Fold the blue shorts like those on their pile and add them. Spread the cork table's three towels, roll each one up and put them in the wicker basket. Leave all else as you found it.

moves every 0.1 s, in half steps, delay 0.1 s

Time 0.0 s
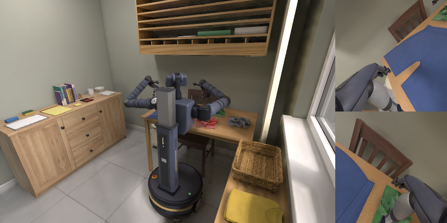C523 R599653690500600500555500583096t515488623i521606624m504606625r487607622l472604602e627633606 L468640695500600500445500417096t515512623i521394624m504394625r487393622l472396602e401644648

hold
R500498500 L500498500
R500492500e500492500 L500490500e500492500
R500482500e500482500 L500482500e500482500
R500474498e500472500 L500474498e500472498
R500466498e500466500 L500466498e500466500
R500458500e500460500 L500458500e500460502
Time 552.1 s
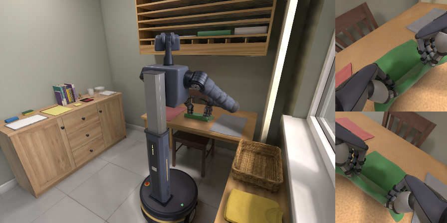C523 R587678627468594486533524591003t515533626i521551626m504552626r487547621l472549609e615616533 L558678644504594465437475426003t516468626i521451625m503449626r487453622l473451609e464606659

R517504525475498513500 L515506527477500515500t501480495
R515506521477500511500 L515508523479500513500
R513508517484500509500 L513508519482500509500t501480494i499506498
R513508513490500506500 L511508515490500506500t501480494i499507498m501507497
R508510508 L509508512
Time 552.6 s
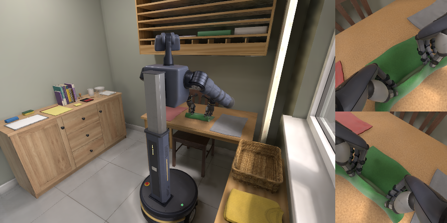C523 R590679632457584467528547584003t515533626i521551626m504552626r487547621l472549609e612614548 L562679650493584446441453434002t516467626i521451625m504449627r487453622l473451609e473604659

R506508504 L506508508
L502506502500500500500
R502502502
hold
hold
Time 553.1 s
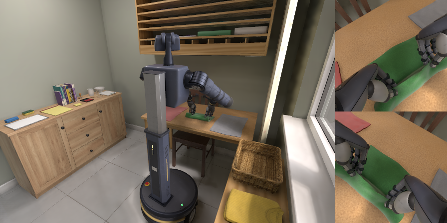C523 R592681634456583466528549583003t515533626i521551626m504552626r487547621l472549609e610614551 L563681651492583445442451435002t516466626i521449626m504449627r487453622l473451609e475605658

hold
R502502502506500496500t501518495i500492497m500496498r500502501l500501500 L502502504506500496500t500483494i499507497m500505497r500498500l499498500
R502504506514500491500t500506497i501503500m500506499r499511502l498508501 L504502508514500491500t500494497i500495500m499494499r499489501l499494501e492494504
R502502506519500489500t500492498i500515501m500513499r498524502l499519501 L504502506519500489500t499509499i500484501m500485500r499480501l498482501
R500500504523500487500t500485499i500521500m500516500r500523500l501525500 L504498504523500487500t499515499i500479499m500479499r500478500l500479500
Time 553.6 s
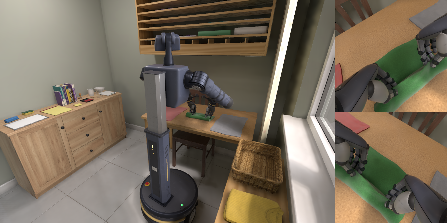C523 R592681635460587471530542586006t515534625i522554626m504556626r487554623l471554610e611614549 L564681653496587451440458432005t516465625i522445626m504445627r487446622l472447610e474604658

R500500504523500487500t500484499i499520499m500513499 L504500500523500487500t499517500i499482499m500483499l501483500
R500500504523500487500t500491500i500511499m500511500r502507498 L504500502523500487500t500509500i499491499r501491499
R500498504523500487500t500498500r501503499 L502500502521500487500i500497500l501494499
R498496502521500489500 L500498500519500487500
R498494500520500491500 L500494498517500489500t500499500r500499500
